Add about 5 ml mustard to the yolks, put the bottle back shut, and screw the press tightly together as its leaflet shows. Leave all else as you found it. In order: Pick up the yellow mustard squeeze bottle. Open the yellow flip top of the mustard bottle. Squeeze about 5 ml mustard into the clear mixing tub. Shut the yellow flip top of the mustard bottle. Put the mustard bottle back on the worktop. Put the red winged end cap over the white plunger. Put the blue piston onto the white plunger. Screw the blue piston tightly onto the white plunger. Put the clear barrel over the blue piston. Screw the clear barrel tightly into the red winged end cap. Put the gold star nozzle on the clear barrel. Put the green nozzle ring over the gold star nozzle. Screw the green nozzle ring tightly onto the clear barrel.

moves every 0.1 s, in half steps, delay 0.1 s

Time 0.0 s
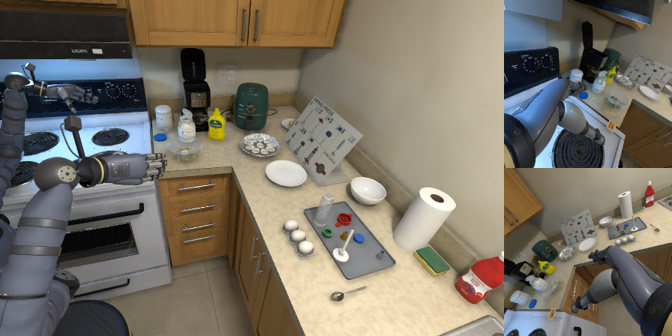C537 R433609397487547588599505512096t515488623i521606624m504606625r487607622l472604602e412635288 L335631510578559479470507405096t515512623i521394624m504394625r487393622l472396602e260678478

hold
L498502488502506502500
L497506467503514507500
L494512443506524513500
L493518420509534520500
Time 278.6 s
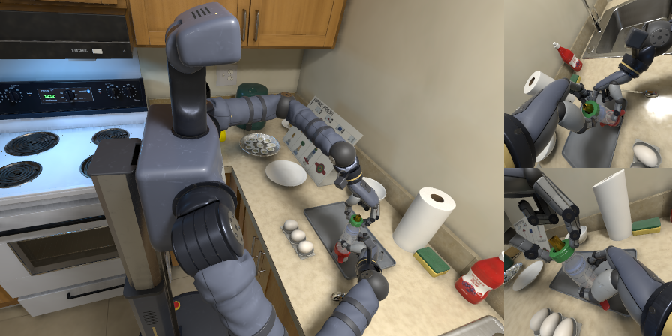C537 R595673392463547580591500542040t515520624i523574626m506575625r490542556l478541551e533656288 L594650393499600497408500540031t514475624i524429625m506429625r490457556l478458551e536599476

hold
hold
Lt503481495
hold
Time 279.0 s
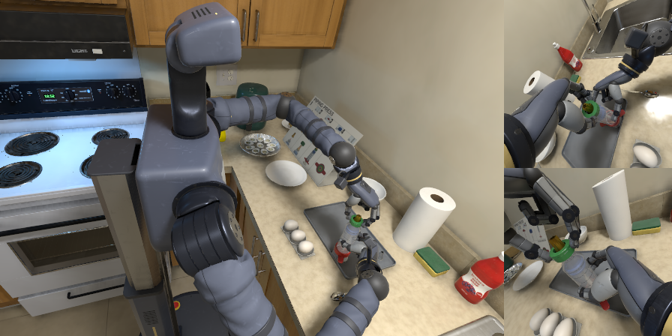C537 R595673392463547580591500542040t515520624i523574626m506575625r490542556l478541551e533656288 L594650393499600497408500540031t514475624i524429625m506429625r490457556l478458551e536599476

hold
hold
hold
hold
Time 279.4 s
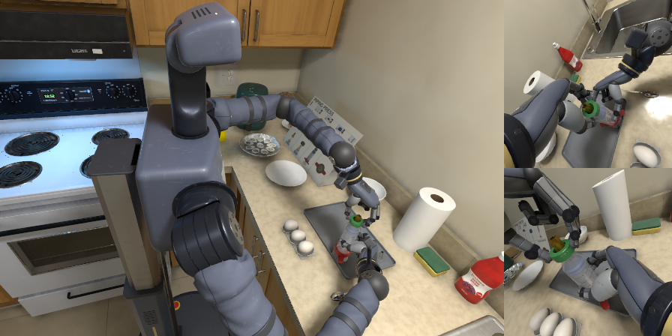C537 R595673392463547580591500542040t515520624i523574626m506575625r490542556l478541551e533656288 L594650393499600497408500540031t515475624i524429625m506429625r490457556l478458551e536599476

hold
hold
hold
hold
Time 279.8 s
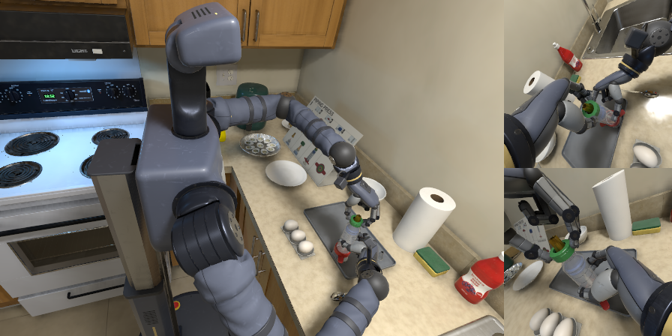C537 R595673392463547580591500542040t515520624i523574626m506575625r490542556l478541551e533656288 L594650393499600497408500540031t515475624i524429625m506429625r490457556l478458551e536599476

hold
hold
hold
hold
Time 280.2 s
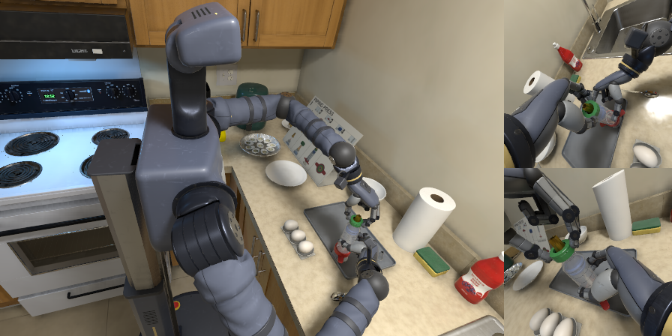C537 R595673392463547580591500542040t515520624i523574626m506575625r490542556l478541551e533656288 L594650393499600497408500540031t515475624i524429625m506429625r490457556l478458551e536599476

hold
hold
hold
hold
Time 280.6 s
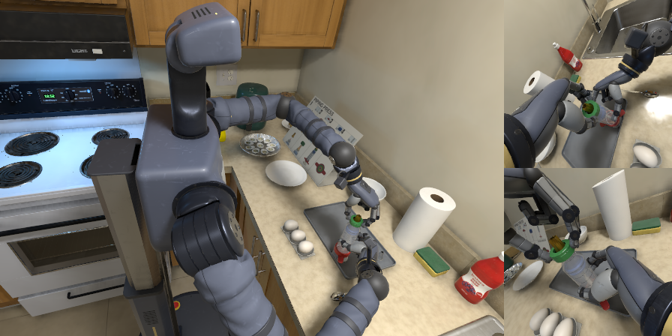C537 R595673392463547580591500542040t515520624i523574626m506575625r490542556l478541551e533656288 L594650393499600497408500540031t515475624i524429625m506429625r490457556l478458551e536599476

hold
hold
hold
hold
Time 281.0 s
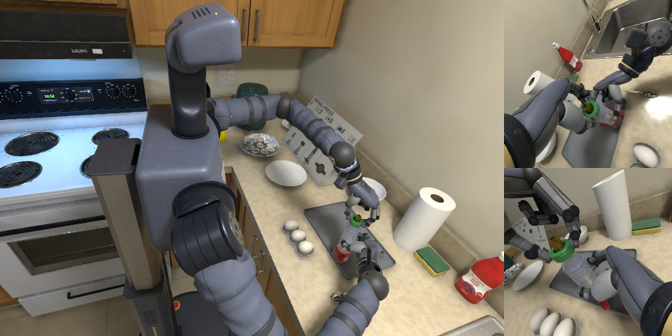C537 R595673392463547580591500542040t515520624i523574626m506575625r490542556l478541551e533656288 L594650393499600497408500540031t515475624i524429625m506429625r490457556l478458551e536599476

hold
hold
hold
hold
